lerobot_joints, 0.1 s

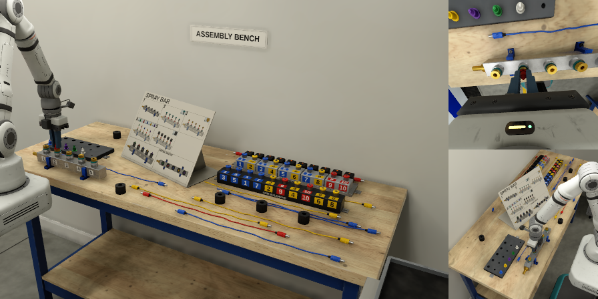R joints -21 19 133 0 28 22, 408 136 99, -1 0 -100, -2 -100 0, 12. Torso joints 547. Base. Camera -716 -1198 741, 82 43 -38, 47 -88 1
{"j1.pos": -21.3, "j2.pos": 19.4, "j3.pos": 132.7, "j4.pos": 0.3, "j5.pos": 28.3, "j6.pos": 22.2, "grip.pos": 11, "t1.pos": 547.0, "forward.pos": 0.0, "left.pos": 0.0, "turn_left.pos": 0.0}

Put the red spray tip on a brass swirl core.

{"j1.pos": -21.3, "j2.pos": 19.5, "j3.pos": 132.6, "j4.pos": 0.3, "j5.pos": 28.3, "j6.pos": 22.2, "grip.pos": 21, "t1.pos": 547.0, "forward.pos": 0.0, "left.pos": 0.0, "turn_left.pos": 0.0}
